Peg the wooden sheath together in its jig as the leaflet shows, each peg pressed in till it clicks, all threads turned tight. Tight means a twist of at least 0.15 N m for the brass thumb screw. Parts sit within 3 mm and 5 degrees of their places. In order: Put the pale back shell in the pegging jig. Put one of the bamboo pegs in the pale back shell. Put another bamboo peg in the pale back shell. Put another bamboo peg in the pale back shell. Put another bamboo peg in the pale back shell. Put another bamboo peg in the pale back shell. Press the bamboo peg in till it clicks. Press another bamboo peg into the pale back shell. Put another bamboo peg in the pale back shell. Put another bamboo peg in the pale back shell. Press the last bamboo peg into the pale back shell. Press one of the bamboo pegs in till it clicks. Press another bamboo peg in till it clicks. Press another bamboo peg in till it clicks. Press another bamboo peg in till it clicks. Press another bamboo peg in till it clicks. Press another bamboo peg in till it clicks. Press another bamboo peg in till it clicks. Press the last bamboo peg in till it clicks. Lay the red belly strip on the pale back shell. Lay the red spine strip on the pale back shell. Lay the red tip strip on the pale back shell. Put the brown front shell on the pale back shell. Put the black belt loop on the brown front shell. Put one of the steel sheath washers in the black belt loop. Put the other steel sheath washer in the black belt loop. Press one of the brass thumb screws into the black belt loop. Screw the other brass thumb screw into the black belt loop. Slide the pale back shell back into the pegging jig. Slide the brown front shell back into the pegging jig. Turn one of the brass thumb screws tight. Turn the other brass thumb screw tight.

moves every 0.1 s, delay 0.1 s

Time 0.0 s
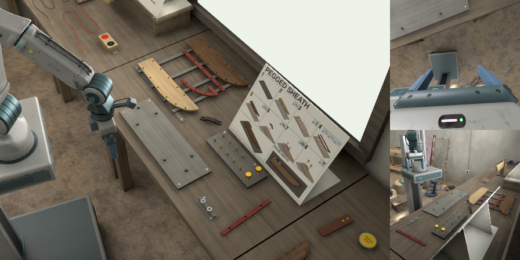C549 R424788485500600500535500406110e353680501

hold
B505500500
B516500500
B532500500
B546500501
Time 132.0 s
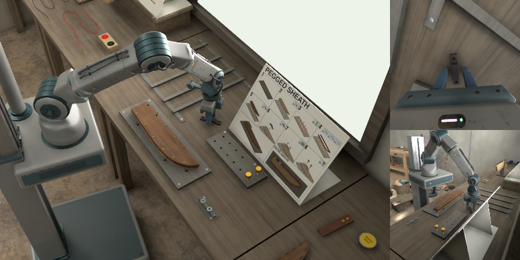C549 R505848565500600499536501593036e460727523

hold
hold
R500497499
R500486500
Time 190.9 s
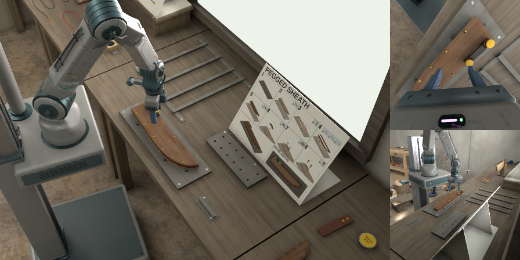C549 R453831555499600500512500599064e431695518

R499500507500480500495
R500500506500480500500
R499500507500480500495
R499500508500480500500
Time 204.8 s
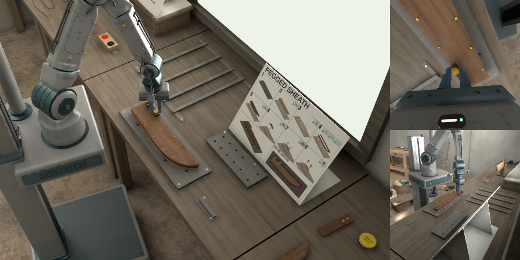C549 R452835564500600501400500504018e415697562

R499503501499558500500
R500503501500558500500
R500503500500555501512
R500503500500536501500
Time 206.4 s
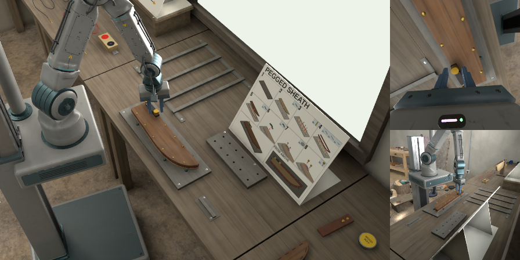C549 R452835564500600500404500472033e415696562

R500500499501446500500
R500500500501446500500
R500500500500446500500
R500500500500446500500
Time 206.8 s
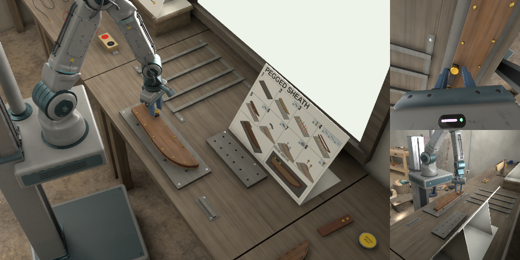C549 R452835564500600500452500412033e419695555

R500500500500446500500
R500499500500446499500
R500499500500446499500
R500500500500446500500
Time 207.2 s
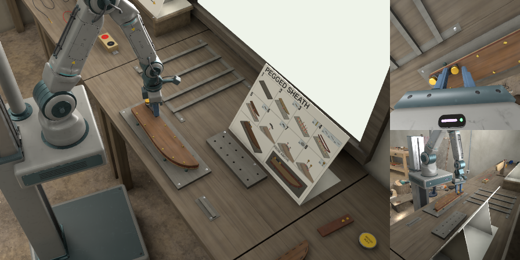C549 R452835564500600500528500404033e422695549

R500501500500446500500
R500500500500446500500
R499500500500446500500
R500500500500446500500
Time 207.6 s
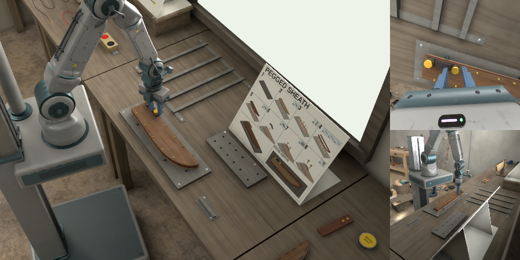C549 R452835564500600500587500451033e425695544

R500500500500446500500
R500500500500446500500
R500500499500446499500
R500500500500446499500
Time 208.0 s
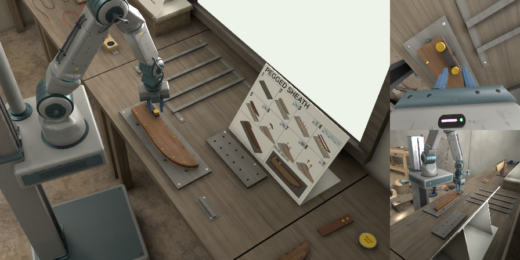C549 R452835564500600500596500527033e429696537

R500500500500446500500
R500500500500446500500
R500500499500446500500
R499500499500446500500
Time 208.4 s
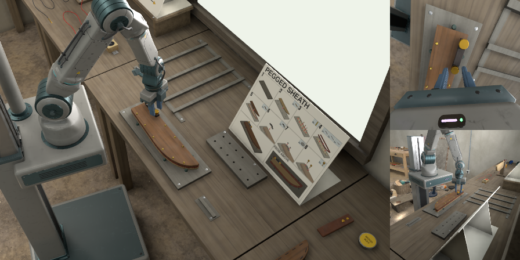C549 R452835564500600500549500587033e433697531

R500500500500446500500
R500500500500446500500
R500500500500446500500
R500500500500446500500
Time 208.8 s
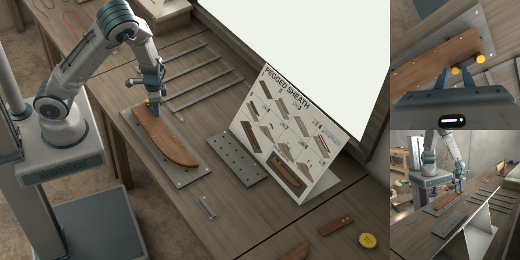C549 R452835564500600500474500596033e437700523

R500500499500450500500
R500500499500468500500
R500500500500487500500
hold
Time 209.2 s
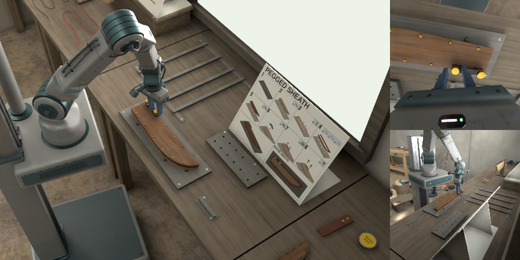C549 R452835564500600500425500566033e441703516

hold
R500502500500501500493
R499503500500501500467
hold
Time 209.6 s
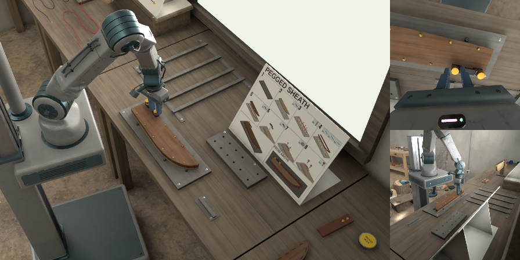C549 R452835564500600500425500566019e442704516

hold
hold
R500501500500503500500
R500502500500523500500
R500502500500544500500
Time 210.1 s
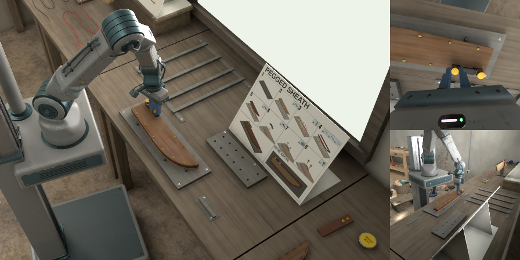C549 R452836564500600500428500570018e441703517

R500502500500556500500
R500502500500558500500
R500502500500558500500
R500502500500559500500
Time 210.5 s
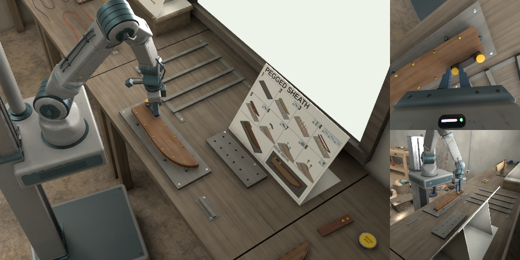C549 R452836564500600500497500600018e438700524

R500502500500559500500
R500502500500559500500
R500502500500558500500
R500502500500558500500
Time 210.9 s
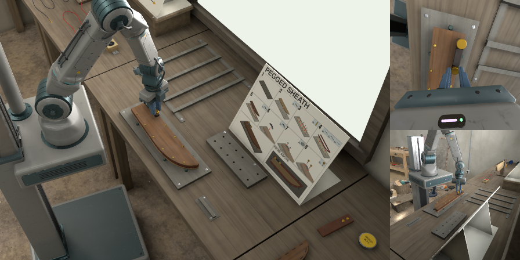C549 R452836564500600500572500570018e433697532

R500502500500559501500
R500502500500559501500
R500502500500559500500
R500502499500559500500
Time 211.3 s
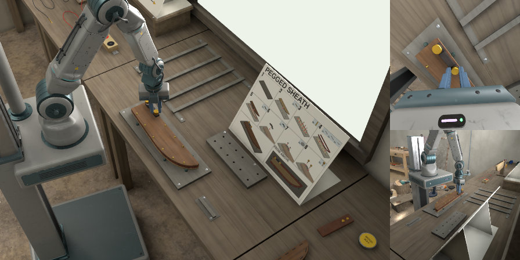C549 R452836565500600500600500495018e429696538

R499502499500559500500
R499502499500558501500
R499502499500558501500
R499502499500559501500
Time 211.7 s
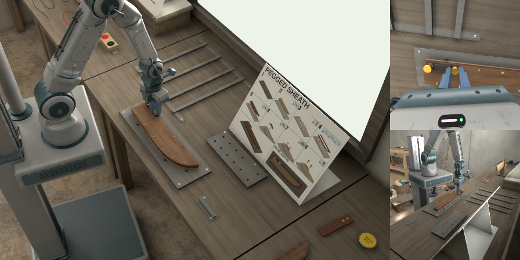C549 R452836564500600500564500423018e425695545

R499502499500559501500
R499502500500558501500
R499502500500558501500
R499502500500559500500
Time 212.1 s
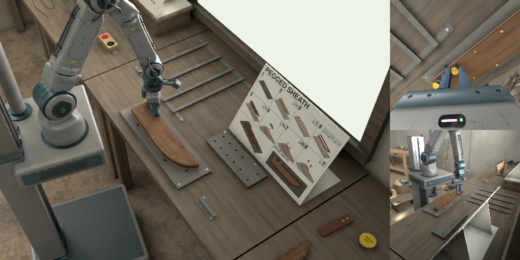C549 R452836564500600500487500401018e422695551

R499502500500559500500
R499502500500559501500
R499502500500558501500
R499502500500558500500
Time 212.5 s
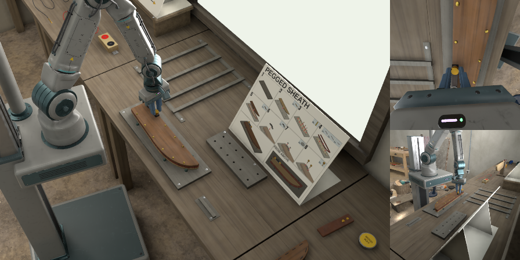C549 R452836564500600500418500443018e418696557

R499502500500559500500
R499502500500559500500
R499502500500559501500
R499502501500559501500
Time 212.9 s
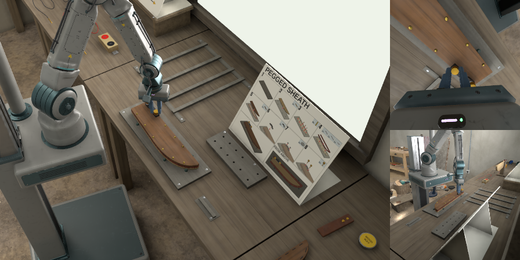C549 R452836564500600500402500521018e414697564

R499502501500559500500
R499502500500555500500
R499502500500536500500
R500502500500515501500
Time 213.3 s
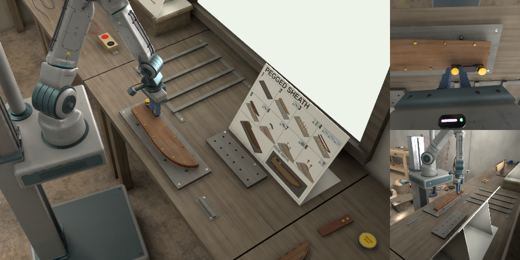C549 R452836564500600500445500584018e409700572

hold
R500502500500501500500
hold
hold
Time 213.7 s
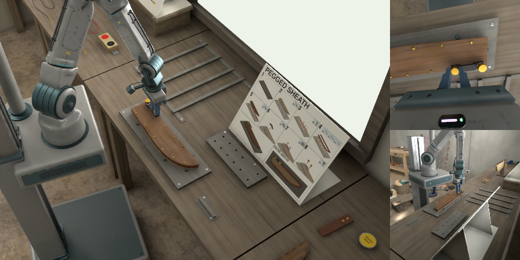C549 R452836564500600500450500587018e409701573

R500502500500507500500
R500502500500512500500
R500502500500510500500
hold
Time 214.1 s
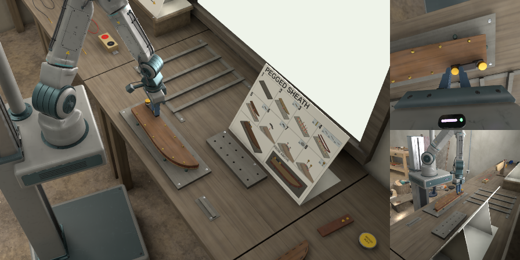C549 R452836564500600500459500591018e408701574

hold
R500502500500501500515
hold
hold
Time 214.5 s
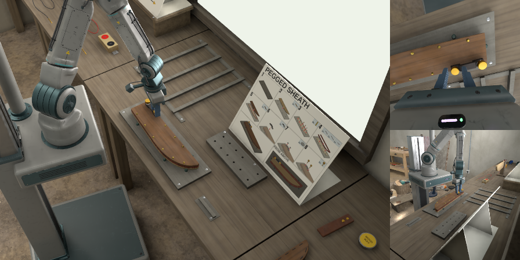C549 R452836564500600500461500592033e408701574

hold
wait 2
R500499500500478500500
R500498500500455500500
R500498500500444500500
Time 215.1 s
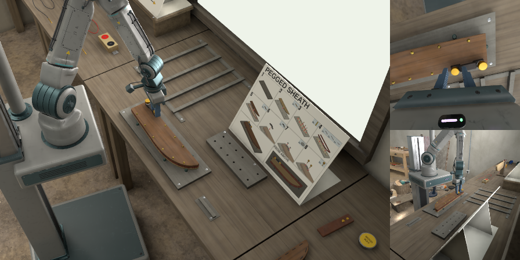C549 R452836564500600500452500588033e409701574

R500498500500443500500
R500498500500443500500
R500498500500443500500
R500498500500443500500
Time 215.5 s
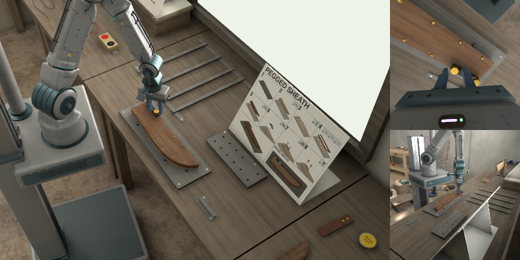C549 R452835564500600500403500525033e413698566

R500498500500444500500
R500498500500444499500
R500498500500444500500
R500499499500443500500
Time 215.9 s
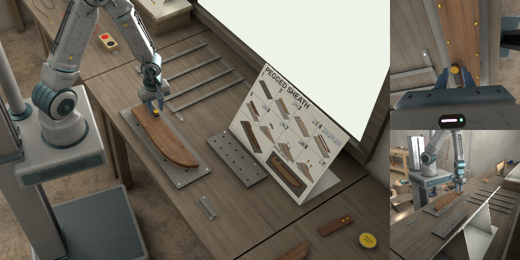C549 R452835564500600500415500447033e416695559

R500499500500443500500
R500498500500444500500
R500498500500444500500
R500498499500444500500
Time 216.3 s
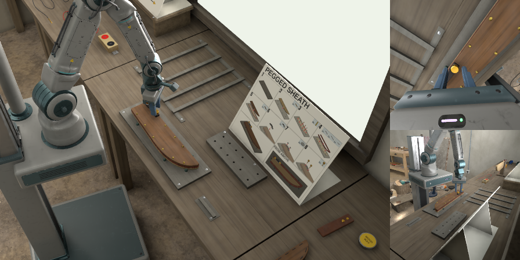C549 R452834564500600500481500402033e419694552

R500499499500444500500
R500498500500444500500
R500498500500444500500
R500498500500444500500
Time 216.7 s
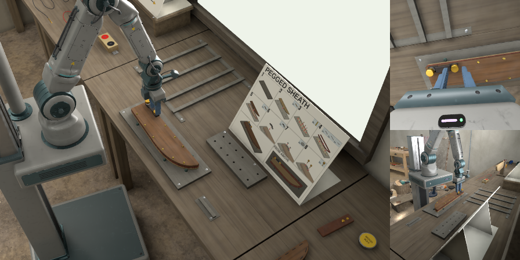C549 R452833564500600500558500418033e422694546

R500499500500443500500
R500499500500443500500
R500498500500444500500
R500498500500444500500
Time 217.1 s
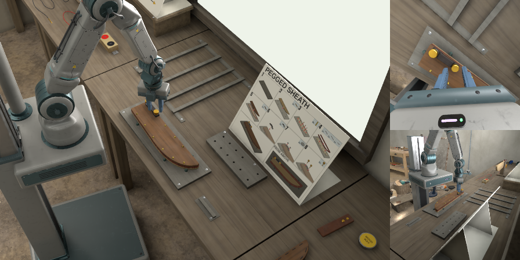C549 R452833564500600500599500487033e426694539

R500498499500444500500
R500499499500444500500
R500499500500444500500
R500498500500443500500
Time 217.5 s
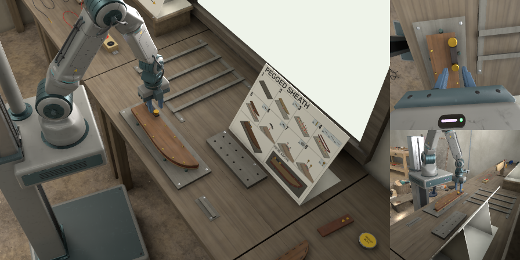C549 R452832564500600500578500562033e429694532

R500498500500443500500
R500498499500444500500
R500499500500444500500
R500499500501444500500
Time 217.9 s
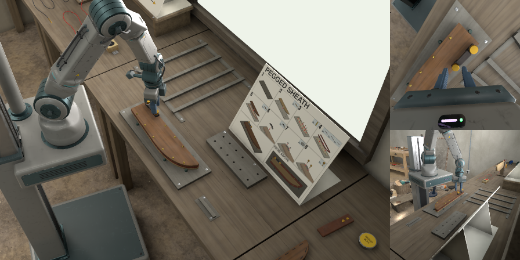C549 R452831564500600499508501600033e433696524

R500498500501443500500
R500498499500443500500
R499499501500447500500
R495500509500466500500
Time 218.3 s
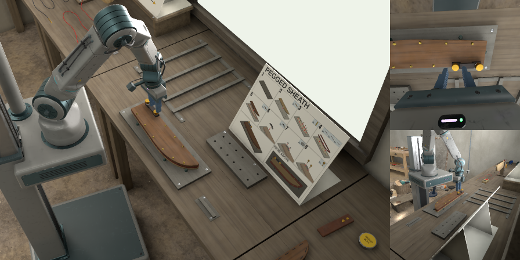C549 R452830564500600500433500574033e437700515

R488500518
R482500527
R479501531
R484504525
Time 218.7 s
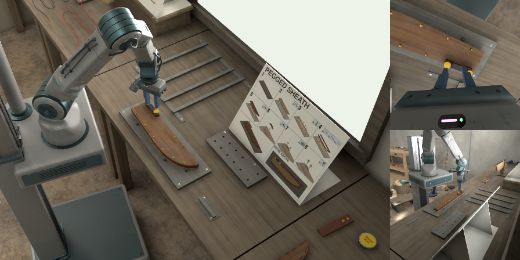C549 R448830571500600500414500551033e440702518

R490506515
R495505506
hold
hold
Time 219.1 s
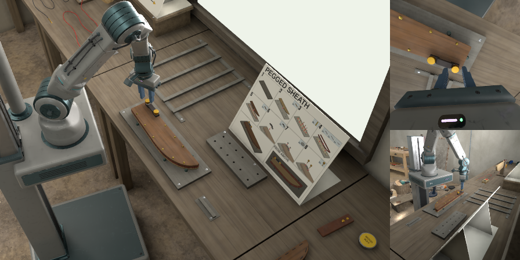C549 R443832578500600500414500551033e441703525

hold
R501504500501500500496
R501507500500500500493
R500507500500500500500
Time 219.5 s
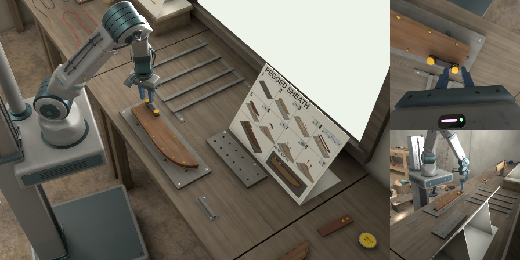C549 R443833578500600500414500551026e441703526

R500504501
R500502500
hold
hold
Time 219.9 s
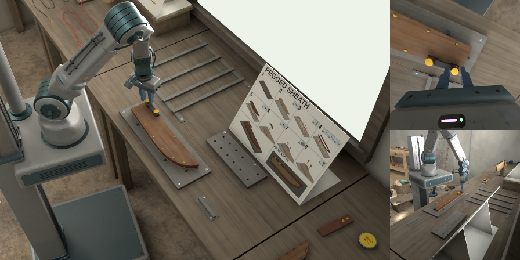C549 R443835578500600500414500551026e442704527

R500500500500500500474
hold
hold
hold
R500500500500503500500
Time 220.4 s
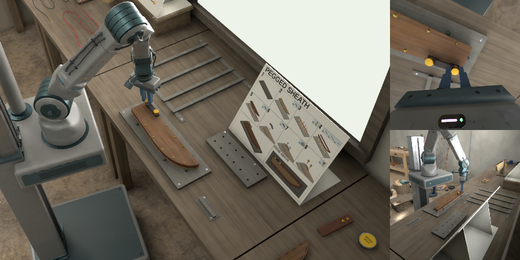C549 R443835578500600500414500551019e442704527

R500500500500522500500
R500501500500544500500
R500501500500556500500
R500501500500558500500
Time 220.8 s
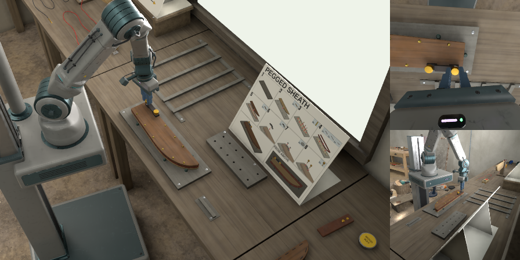C549 R443835578500600500442500581019e440703530

R501501500500557500500
R501501500500557500500
R501501500500558500500
R501501500500558500500
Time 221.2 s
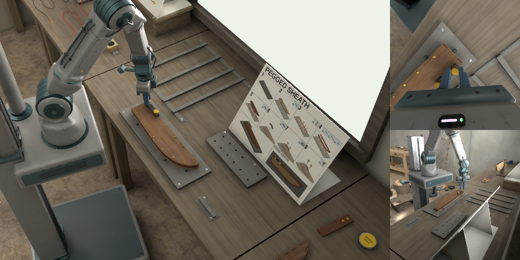C549 R443835578500600500520500598019e434699537

R501501500500558500500
R501501500500558500500
R501501500500557500500
R501501499500557500500
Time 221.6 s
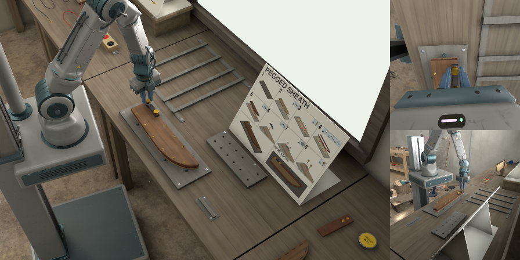C549 R443835578500600500586500551019e428697544

R500501499500558500500
R500501499500558501500
R500501499500557501500
R500501499500557501500
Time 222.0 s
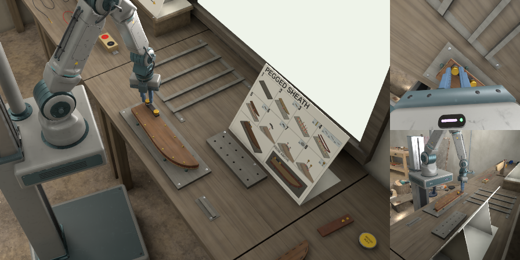C549 R443835578500600500596500471019e423695550

R500501499500558500500
R500501499500558500500
R500501499500557501500
R500501499500557501500
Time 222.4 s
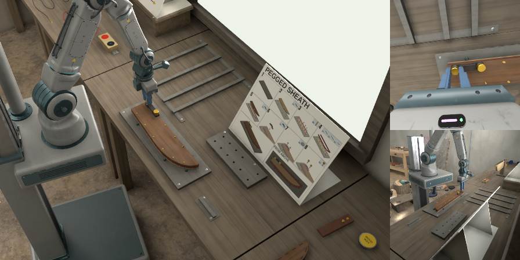C549 R443835578501600500544500410019e418695555

R500501499500557501500
R500501499500558500500
R499501500500558500500
R499501500500557500500
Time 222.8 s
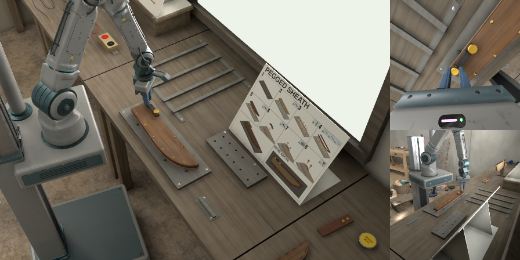C549 R443835578500600500463500407019e414695560

R499502500500557501500
R499502500500557501500
R499502500500557501500
R500502500500557500500
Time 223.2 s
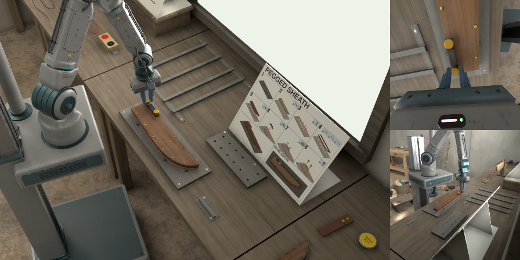C549 R443835578500600500407500464019e409696566

R500502500500557500500
R500502500500557501500
R500502500500558501500
R500502500500554501511
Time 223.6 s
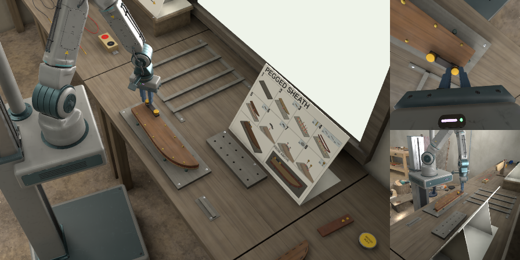C549 R443835578500600501410500544019e403698572

R500502500500534500500
R500501500500509500504
R500499499499479500500
R500498500499456500500
